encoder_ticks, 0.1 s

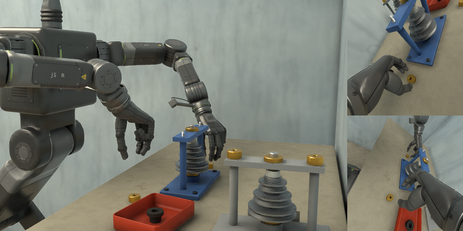R joints 88 67 -95 126 92 -48 -15, 358 -167 931, 0 0 -100, 34 94 0, 39, tips 14 20 125, 23 74 125, 7 74 125, -10 40 66, -22 39 60. L joints 97 53 -121 110 63 -28 29, 461 179 844, 0 0 -100, -74 67 0, 39, tips 15 -20 125, 24 -74 125, 6 -74 125, -10 -40 66, -21 -39 60. Torso joints 294. Base. Camera 781 -1010 1168, -34 93 -15, 94 35 -1
3049,2815,970,3483,3100,1503,1876,39,14,20,125,23,74,125,7,74,125,-10,40,66,-22,39,60,3149,2655,668,3295,2770,1727,2380,39,15,-20,125,24,-74,125,6,-74,125,-10,-40,66,-21,-39,60,294,0,0,2048

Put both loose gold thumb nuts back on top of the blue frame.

3003,2785,957,3423,3174,1509,1680,39,15,20,125,23,74,125,7,74,125,-10,40,66,-21,39,59,3150,2655,668,3296,2772,1727,2379,39,15,-20,125,24,-74,126,6,-74,126,-10,-40,66,-21,-39,59,293,0,0,2048
